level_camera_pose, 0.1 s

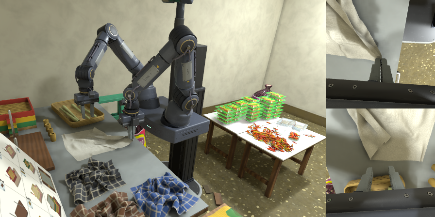R -351 521 1074, 0 100 1, -79 1 -62, 34. L -112 563 962, 0 100 0, 83 -1 56, 2. Base. Camera 1390, 3 39 92, 100 -7 0
R412630519500600501421501438034 L472641490500600500583499556002 B500500500

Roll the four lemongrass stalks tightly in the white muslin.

R416630510500600500420500440034 L472641490500600500583499556003
